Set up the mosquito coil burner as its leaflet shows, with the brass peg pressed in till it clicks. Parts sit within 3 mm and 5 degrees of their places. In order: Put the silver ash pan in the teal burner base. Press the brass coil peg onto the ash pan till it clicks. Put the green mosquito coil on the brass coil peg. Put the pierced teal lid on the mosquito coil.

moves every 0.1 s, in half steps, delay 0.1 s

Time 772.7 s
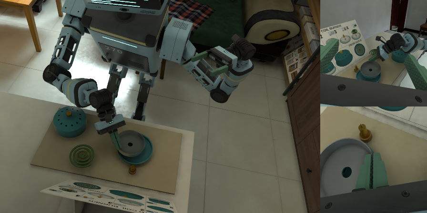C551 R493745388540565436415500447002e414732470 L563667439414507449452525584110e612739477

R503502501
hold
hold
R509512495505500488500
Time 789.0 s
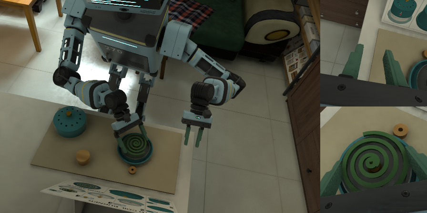C551 R508749394546566440421499439100e422734470 L561721382490571430401500514034e617718467

hold
R500500500502500499510
hold
hold
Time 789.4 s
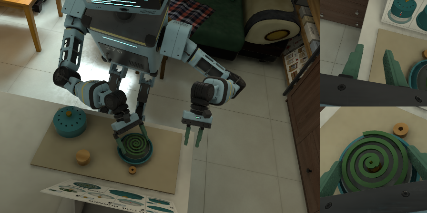C551 R508749394546566441421500439110e422734470 L561721382490571430401500514034e617718467

hold
R500488500
R500470500
R485458506500504500500
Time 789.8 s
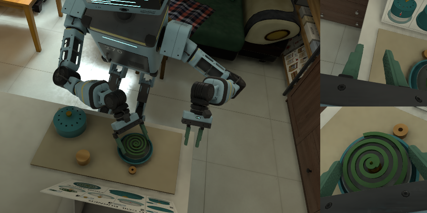C551 R508746394546566441421500439110e422733469 L561721382490571430401500514034e617718467

R459462517500510500500
R433468527500514500460
R414472534501518502460
R404474537503520501460
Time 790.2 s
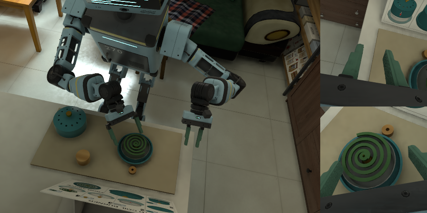C551 R495738399540566436415500447094e412733470 L561721382490571430401500514034e617718467

R402478538503520501460
R402482538503520501470
R402484541503520501500
R399486540503520501500
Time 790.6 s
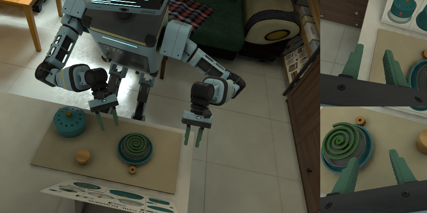C551 R474733408530567432408500460050e397735476 L561721382490571430401500514034e617718467

R401488539503520501500
R401492539503520501500
R399496540503520501500
R401500539503520501500
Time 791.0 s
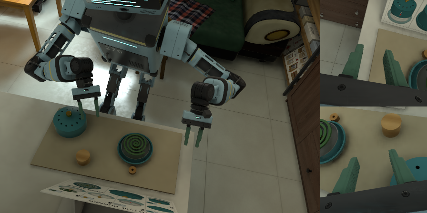C551 R452731416519567429403500474050e383736484 L561721382490571430401500514034e617718467

R407504538503520501500
R420506533503516501500
R441508525501512502500
R462508513500508500500
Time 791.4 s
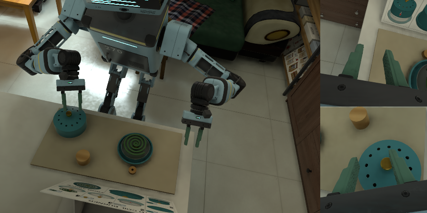C551 R435732423510568428401500486050e373736494 L561721382490571430401500514034e617718467

R483506507
hold
hold
R501524486501500502494
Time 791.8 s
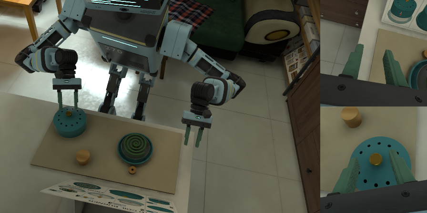C551 R433733424510568427401500487050e371737496 L561721382490571430401500514034e617718467

R503546476501500502490
R501542481
R499524494
hold
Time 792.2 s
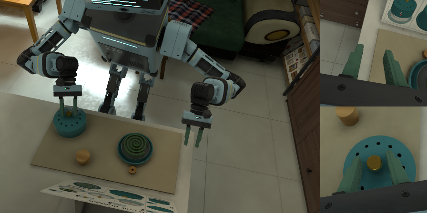C551 R433740421509569428401500487040e372740498 L561721382490571430401500514034e617718467

R501504502
hold
R500500500500500500460
hold
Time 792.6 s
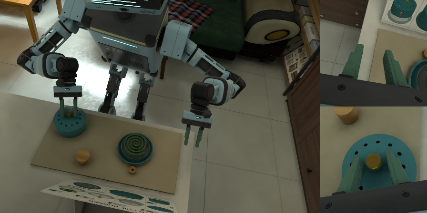C551 R433741421509569428401500487033e372740498 L561721382490571430401500514034e617718467

hold
hold
R500490500
R500474500
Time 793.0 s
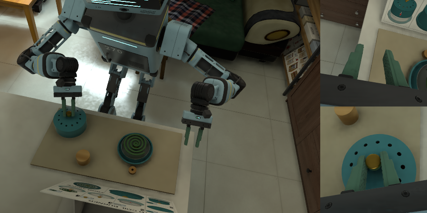C551 R433740421509569428401500487023e372740498 L561721382490571430401500514034e617718467

R517462493499496498500
R548462484499488498500
R576464473498480501500
R596466467498476501500
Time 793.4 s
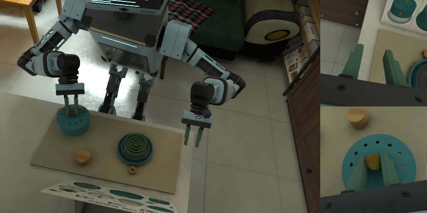C551 R442733417515569429402500479023e378737490 L561721382490571430401500514034e617718467

R602466466500474500500
R604466465500472500500
R604466465497472499500
R604470465499474498500
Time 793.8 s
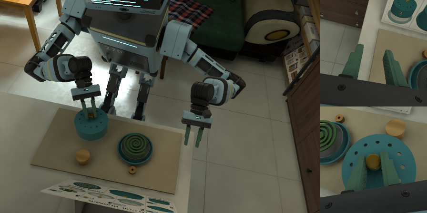C551 R465726410529569433409500460023e392731477 L561721382490571430401500514034e617718467

R602476466500474500500
R599482466498474501500
R586488470497478499500
R564494480499484498500
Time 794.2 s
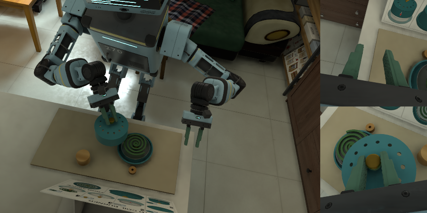C551 R486722403541569440418500443023e406725468 L561721382490571430401500514034e617718467

R539500488500490500500
R515500494
hold
R498498501499500498500
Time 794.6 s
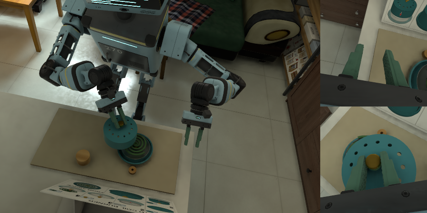C551 R491723401544569442420500440023e410724467 L561721382490571430401500514034e617718467

hold
hold
R520498494
R542498485
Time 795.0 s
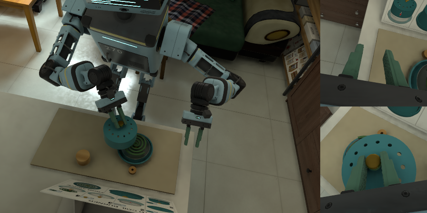C551 R492723400544568442420500440023e411724467 L561721382490571430401500514034e617718467

R563500478
R570504474
R559510478
R538518487
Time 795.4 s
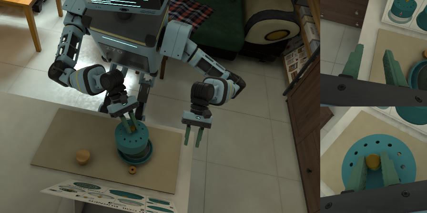C551 R506724395544569442420500440023e423720464 L561721382490571430401500514034e617718467

R517532493
R505542497
R500544500
R499540503
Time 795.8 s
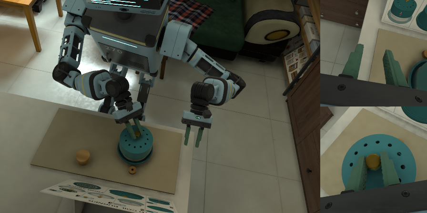C551 R509732394544568442420500440023e424724465 L561721382490571430401500514034e617718467

R499534503
R498524501
R500512500
hold
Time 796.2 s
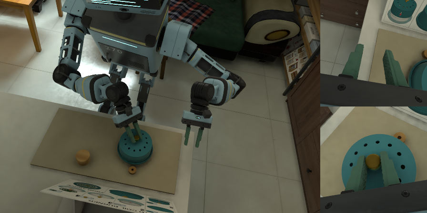C551 R508738395544568442420500440023e424727467 L561721382490571430401500514034e617718467

hold
hold
R500500500500500500521
hold
hold
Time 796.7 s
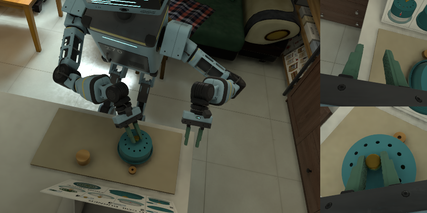C551 R509738395544568442420500440037e424727467 L561721382490571430401500514034e617718467

hold
R500492500
R500474500
R497456506
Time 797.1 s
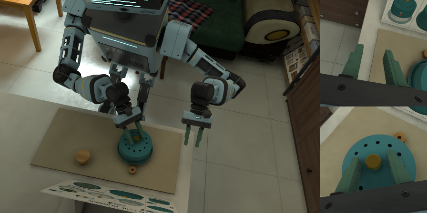C551 R509736395544568442420500440044e424726466 L561721382490571430401500514034e617718467

R487446514
R471440527
R459436542
R451438549
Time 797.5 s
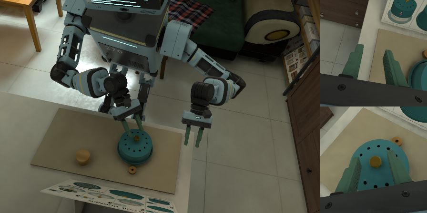C551 R504724399544568442420500440044e419722465 L561721382490571430401500514034e617718467

R453444548
R459454542
R468464530
R480478517
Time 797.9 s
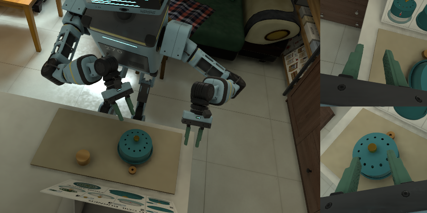C551 R495713409544568441420500440044e411719465 L561721382490571430401500514034e617718467

R493490508
hold
hold
hold
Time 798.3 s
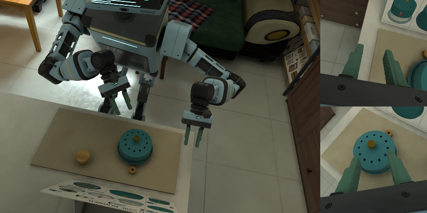C551 R493711410544568442420500440044e410718465 L561721382490571430401500514034e617718467

hold
hold
hold
hold
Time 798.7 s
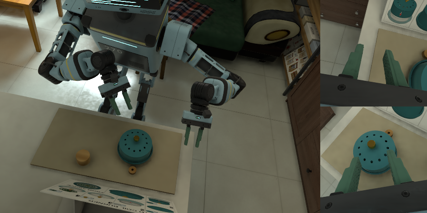C551 R493711410544568442420500440044e410718465 L561721382490571430401500514034e617718467

hold
hold
hold
hold
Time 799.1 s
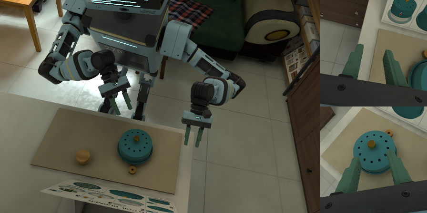C551 R493711410544568442420500440044e410718465 L561721382490571430401500514034e617718467

done
